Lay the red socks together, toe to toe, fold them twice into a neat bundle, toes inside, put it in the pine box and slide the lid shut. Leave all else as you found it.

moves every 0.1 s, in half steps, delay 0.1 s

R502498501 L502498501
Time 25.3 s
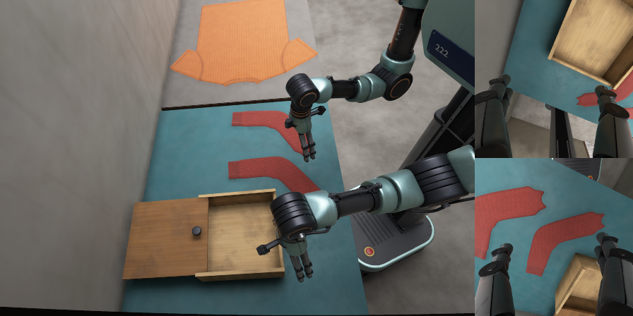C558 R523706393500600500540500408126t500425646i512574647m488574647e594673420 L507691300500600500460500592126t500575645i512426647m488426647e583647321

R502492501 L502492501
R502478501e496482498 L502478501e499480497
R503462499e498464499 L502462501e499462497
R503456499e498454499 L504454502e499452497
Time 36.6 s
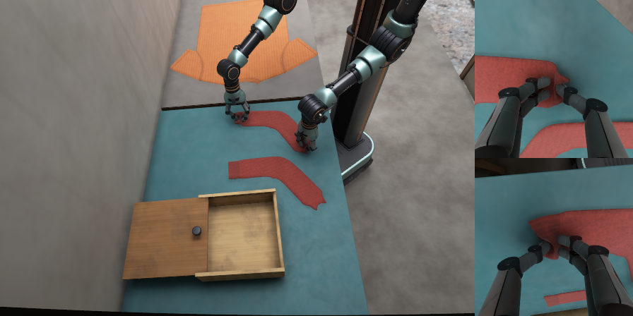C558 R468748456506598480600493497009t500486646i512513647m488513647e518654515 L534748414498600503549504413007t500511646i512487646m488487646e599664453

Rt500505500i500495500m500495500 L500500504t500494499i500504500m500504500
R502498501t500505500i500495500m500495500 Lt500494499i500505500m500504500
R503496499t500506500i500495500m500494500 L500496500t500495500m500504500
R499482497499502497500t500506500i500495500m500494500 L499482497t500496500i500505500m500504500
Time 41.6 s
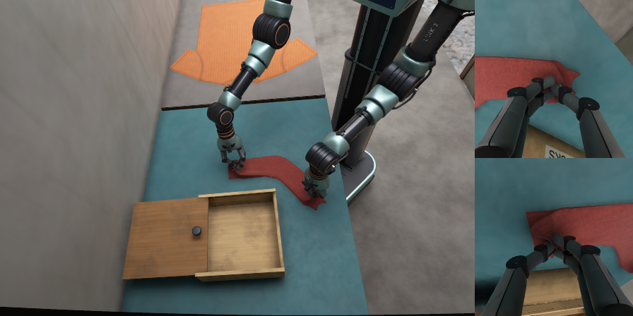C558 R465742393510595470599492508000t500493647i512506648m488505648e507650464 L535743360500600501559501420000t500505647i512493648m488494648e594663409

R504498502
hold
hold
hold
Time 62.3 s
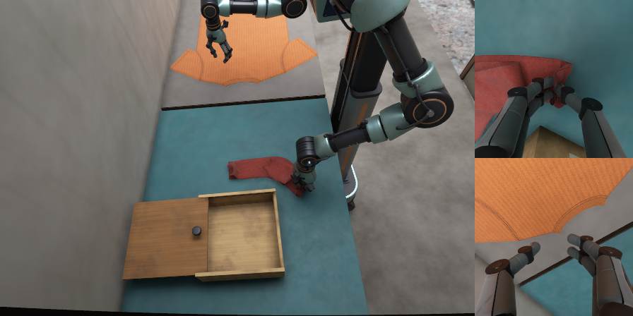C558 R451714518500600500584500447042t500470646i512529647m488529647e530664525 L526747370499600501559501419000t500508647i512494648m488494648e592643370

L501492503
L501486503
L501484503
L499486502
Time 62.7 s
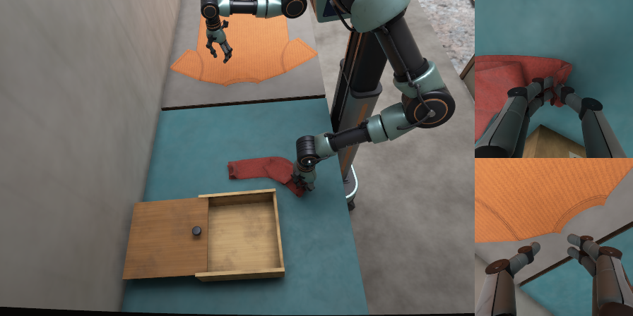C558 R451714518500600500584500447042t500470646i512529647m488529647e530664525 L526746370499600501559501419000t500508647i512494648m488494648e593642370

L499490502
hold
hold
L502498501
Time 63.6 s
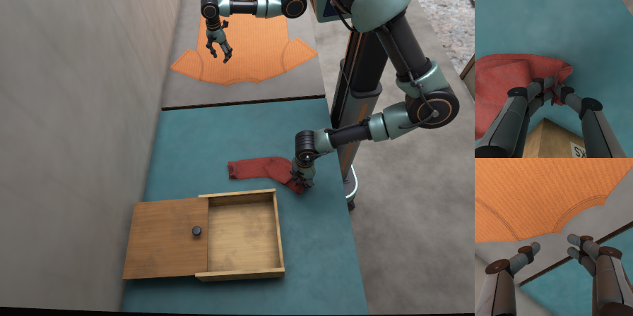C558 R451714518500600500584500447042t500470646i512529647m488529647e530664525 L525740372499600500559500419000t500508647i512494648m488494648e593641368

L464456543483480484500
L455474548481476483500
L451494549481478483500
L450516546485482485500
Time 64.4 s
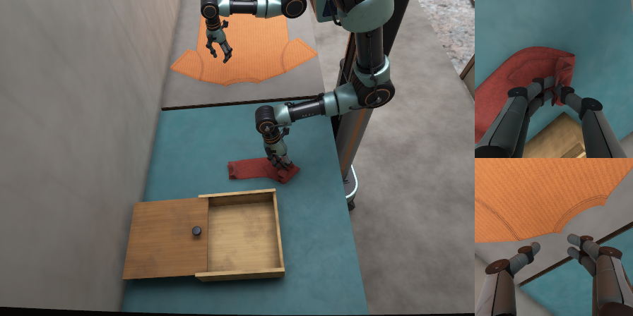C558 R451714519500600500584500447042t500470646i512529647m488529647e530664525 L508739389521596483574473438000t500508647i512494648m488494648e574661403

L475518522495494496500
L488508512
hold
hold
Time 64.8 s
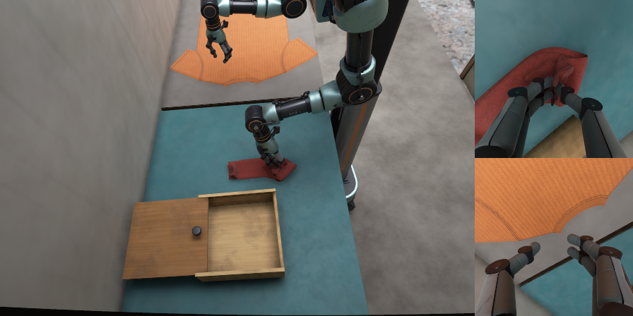C558 R451715519500600500584500447042t500470646i512529647m488529647e530664525 L503743392524595481575469442000t500508647i512494648m488494648e565663409

hold
hold
L503500499
L503500497
L503500497
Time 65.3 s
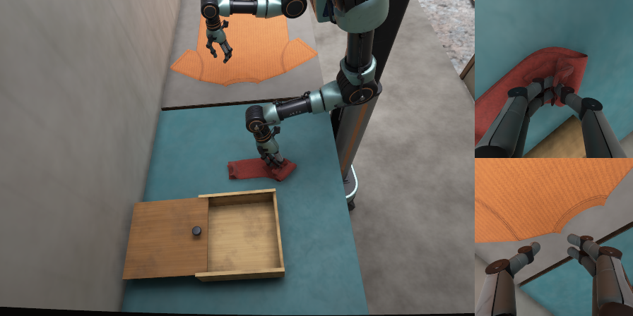C558 R451714519500600500584500447042t500470646i512529647m488529647e530664525 L503743392524595481575469441000t500508647i512494648m488494648e565663409

L503500499500498500500
hold
hold
L496496505t500492496i500505497m500506497
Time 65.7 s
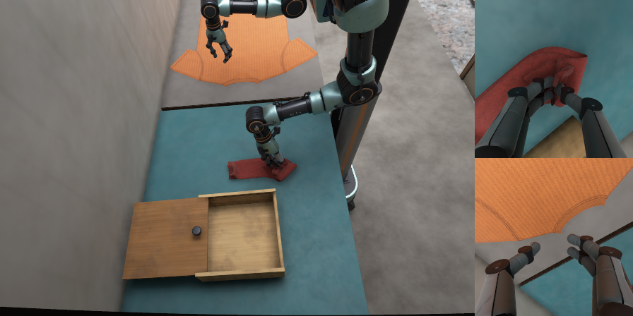C558 R451714519500600500584500447042t500470646i512529647m488529647e530664525 L503743392524595481576469442000t500508647i512494648m488494648e565663408

L490492509t500503498i500495499m500495499
L486490512t500516499i500482499m500482499
L487492510t500521499i500480499m500481499
L487492510t500518500i500482500m500482500
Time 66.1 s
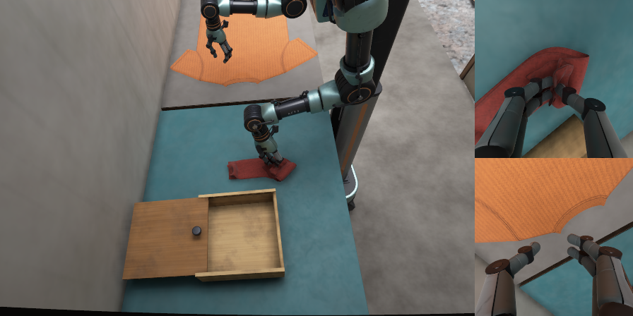C558 R451714519500600500584500447042t500470646i512529647m488529647e530664525 L502742393524595481576469442007t500513646i512489647m488489647e563663410

L489494511
L481496518504502506500t500503500i500495500
L469498526508504512500
L455498535513504516500
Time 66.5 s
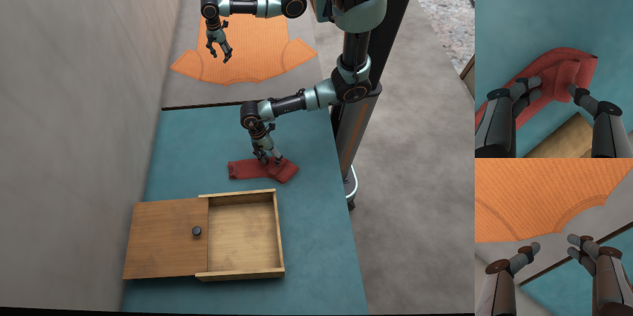C558 R451714519500600500584500447042t500470646i512529647m488529647e530664525 L498741396523596482576471441041t500530646i512472647m488472647e561663412

L447498538515500520500
L439496522512484518500
L433494499508466517500
L426490479507452514500
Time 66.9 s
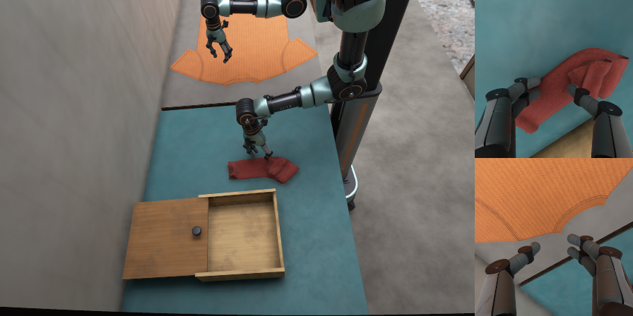C558 R451714519500600500584500447042t500470646i512529647m488529647e530664525 L487741403511599491580485442042t500530646i512471647m488471647e558664413

L426488468505444513500
L424486465503438512500
L431490468504440511500
L440500472503448508500
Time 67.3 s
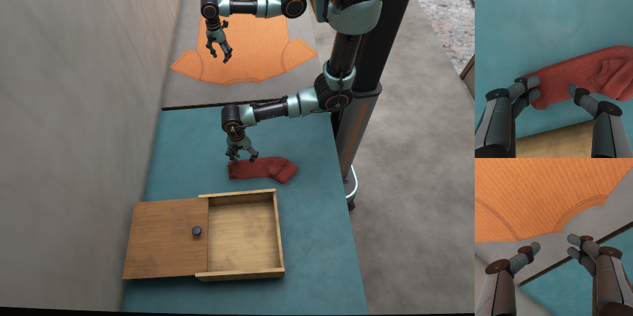C558 R451714518500600500584500447042t500470646i512529647m488529647e530664525 L471739397505600497597495475042t500530646i512471647m488471647e547665405

L459514480502462505500
L474528489501478503500
L487536494501492498500
L496536498
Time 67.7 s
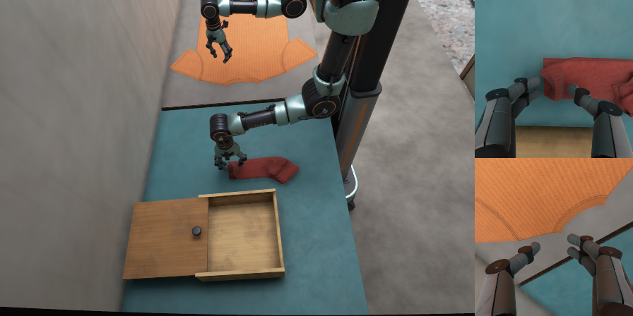C558 R451714519500600500584500447042t500470646i512529647m488529647e530664525 L461742393501600500600499504042t500530646i512471647m488471647e537664400

L500528500499502497500
L502516501
L502504501500500500500
hold
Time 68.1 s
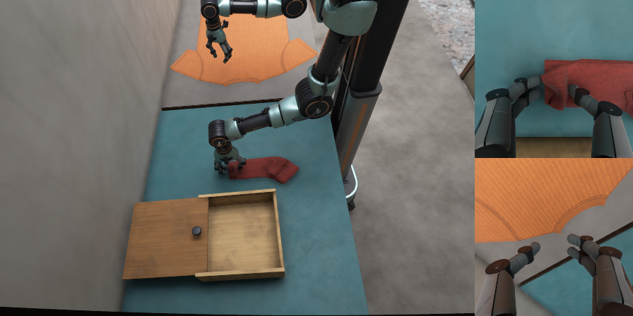C558 R451714519500600500584500447042t500470646i512529647m488529647e530664525 L460748393504600500600496504042t500530646i512471647m488471647e533663400

hold
L506502501t500495500i500505500m500505500
L509502499t500494500m500506500
L512502498501500498500i500505500m500506500
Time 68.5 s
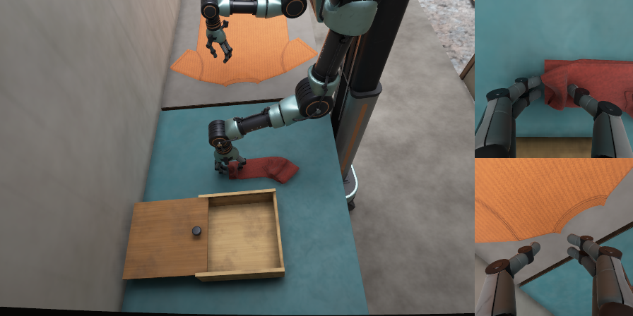C558 R451714519500600500584500447042t500470646i512529647m488529647e530664525 L461748393503600500600497505038t500529646i512473647m488473647e533663400

L511502500t500494500i500505500m500506500
L509502499t500494500i500505500m500506500
L509502499t500494500i500505500m500506500
L509500499500500500500t500494500i500505500m500506500
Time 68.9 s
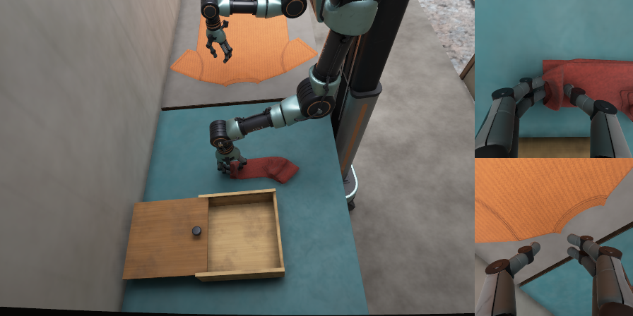C558 R451714519500600500584500447042t500470646i512529647m488529647e530664525 L462748393505600500600495505026t500522646i512479647m488480647e534663400

L511500500501500498500t500494500i500505500m500506500
L509502499t500494500i500506500m500506500
L509502499t500494500i500506500m500506500
L509500499t500494500i500506500m500507500
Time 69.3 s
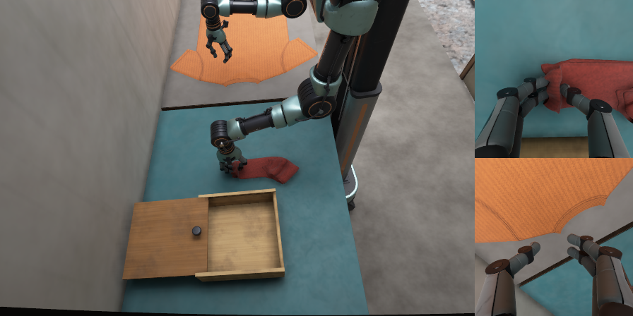C558 R451714519500600500584500447042t500470646i512529647m488529647e530664525 L464748393506600500600494505014t500517646i512485647m488487647e535664399

L511500500t500494500i500506500m500507500
Lt500494499i500506499m500507499
L506502501t500494499i500506499m500507499
Lt500498499i500506499m500508499
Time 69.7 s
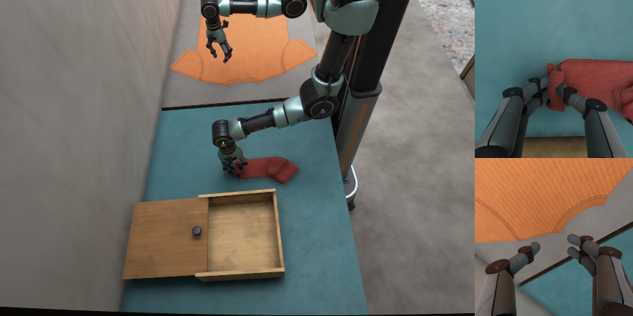C558 R451714519500600500584500447042t500470646i512529647m488529647e530664525 L465748393506600500600494505003t500512646i512490647m488493648e537664399

L506500501i500506500
L517486501498500504500i500506499
L534468502499502508500t500498499i500507499m500505498
L553448503500508515500t500495498i500503498m500506497
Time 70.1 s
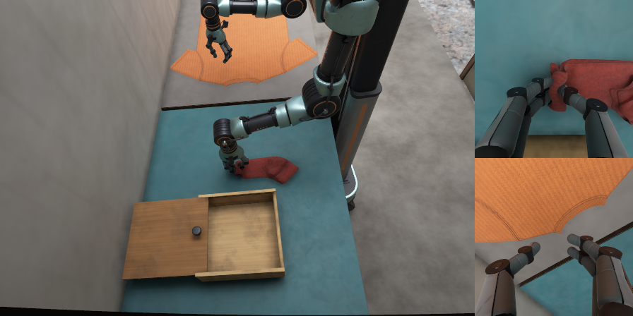C558 R451715519500600500584500447042t500470646i512529647m488529647e530664525 L466746393504600500600496505000t500513646i512495647m488496648e539664400

L566438504502514520500t500492497i500504498m500508497
L576436504501518522500m500508497
L582436502501520524500t500492497i500504498
L583446499502522525500
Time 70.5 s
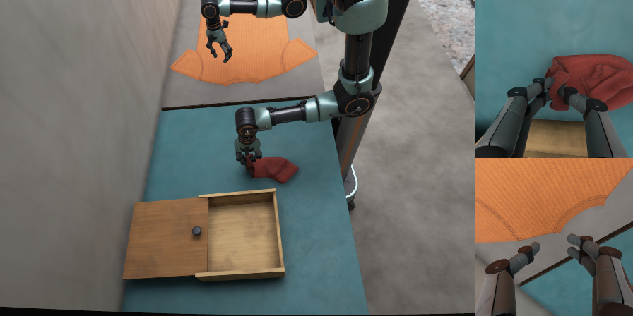C558 R451714519500600500584500447042t500470646i512529647m488529647e530664525 L480734394490599501599510495000t500512646i512496647m488497648e561664399

L585460495502524525500
L584482488504526526500
L579504484506524527500
L572524479507524525500
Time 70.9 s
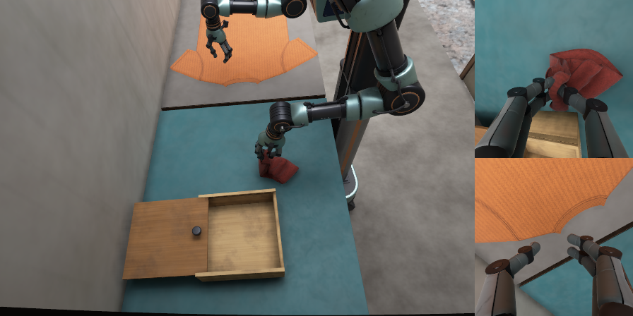C558 R451714519500600500584500447042t500470646i512529647m488529647e530664525 L496727392473596506594528479000t500512646i512496647m488497648e587654389

L563534479508520523500
L555542478507518520500
L551544478506516518500
L542540479504516515500
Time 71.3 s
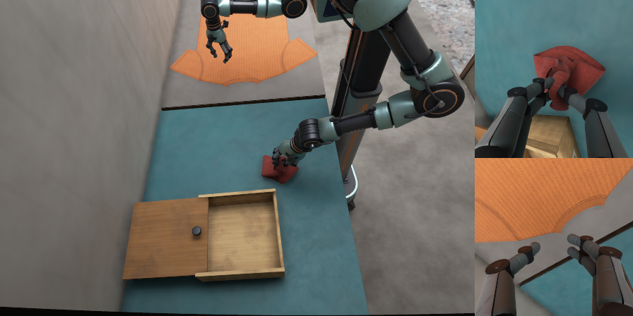C558 R451714518500600500584500447042t500470646i512529647m488529647e530664525 L508735388460590516584543468000t500512646i512496647m488497648e599641376

L536530483503512512500
L522516490501506507500
hold
hold
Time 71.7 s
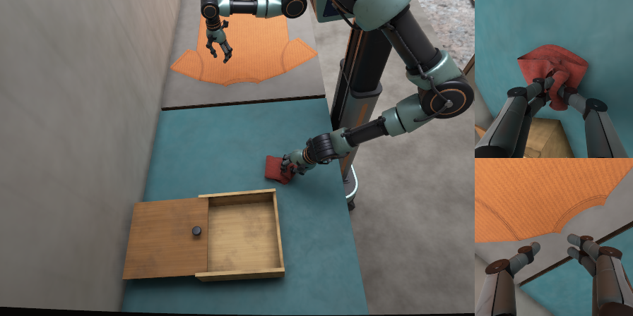C558 R451714518500600500584500447042t500470646i512529647m488529647e530664525 L514740385455587521579550463000t500512646i512496647m488497648e600637372

L499500502
hold
hold
L497494503m500507496
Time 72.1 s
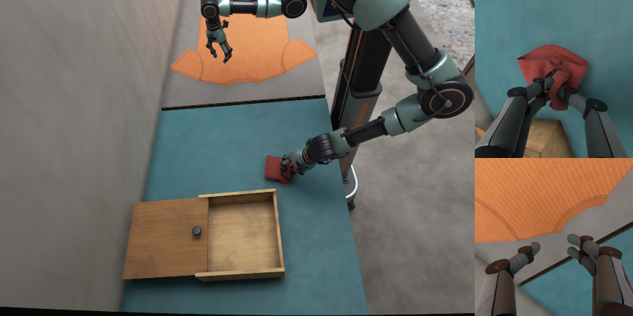C558 R451714518500600500584500447042t500470646i512529647m488529647e530664525 L514740385455587521579550463000t500512646i512496647m488497648e600637372

L489490506t500499498i500497499m500499498
L485488509t500510499i500485500m500485499
L485488509t500517500i500479500m500482499
L489488506t500517501i500479501m500479500
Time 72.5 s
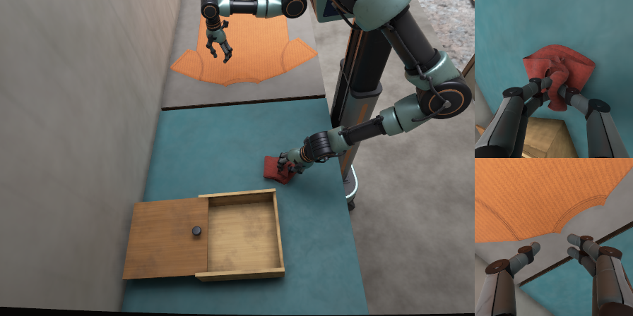C558 R451714518500600500585500447042t500470646i512529647m488529647e530664525 L511738386455587521579550463011t500517645i512488646m488490647e600638373

L494490504t500510500i500487500m500485499
L516494494497500492500m500491500
L542498483494500484500
L561502474490500478500m500498500
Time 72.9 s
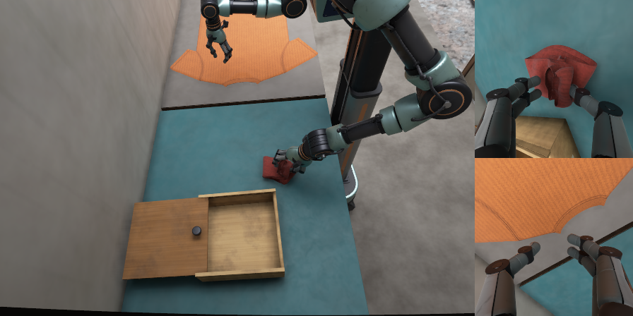C558 R451714518500600500584500447042t500470646i512529647m488529647e530664525 L512737386458589519581546463041t500530645i512472647m488472647e600638372

L567502470489500476500
L573500466487500470500
L570490469487500470500
L545462480489498480500
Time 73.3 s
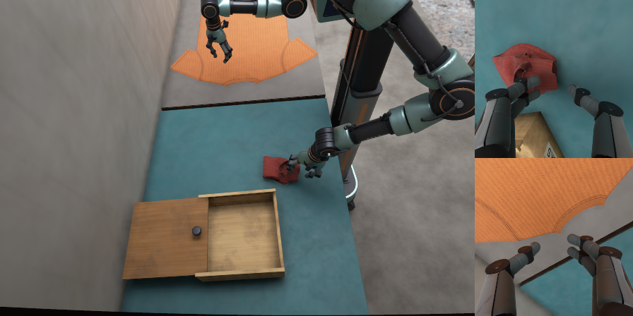C558 R451714518500600500584500447042t500470646i512529647m488529647e530664525 L527738379475596512587527460042t500530645i512471646m488471647e602632366

L518436493496490489500
L499446502501460492500
L493472506505430489500
L490488509504410486500
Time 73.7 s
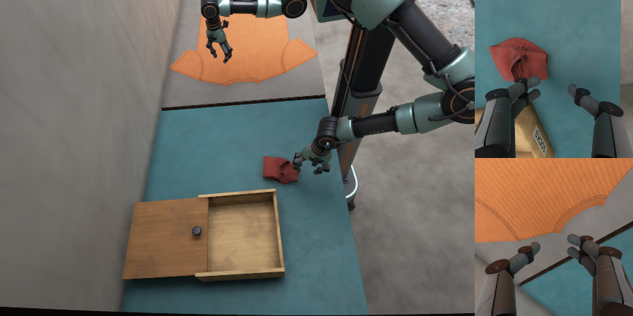C558 R451714518500600500584500447042t500470646i512529647m488529647e530664525 L531728377483598506595518476042t500530645i512471646m488471647e601622356

L487490510504408486500
L487492510504408486500
L486492507504408486500
L486494507504410486500
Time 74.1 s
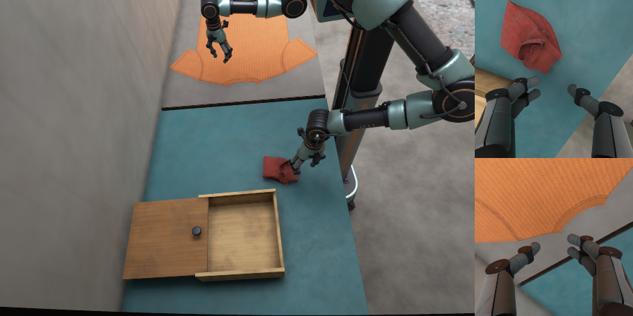C558 R451714519500600500584500447042t500470646i512529647m488529647e530664525 L528726379491600500591508540042t500530645i512471646m488471647e601629362

L487496505503418488500
L491498505502436490500
L494498504503456493500
L498498504502478496500
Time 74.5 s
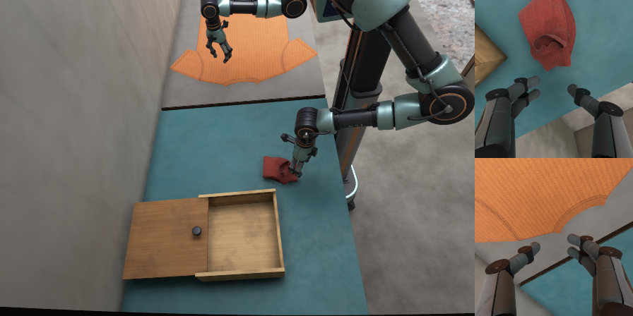C558 R451714518500600500584500447042t500470646i512529647m488529647e530664525 L526726379499600500559501581042t500530645i512471646m488471647e598636367

hold
hold
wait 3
L499498502
hold
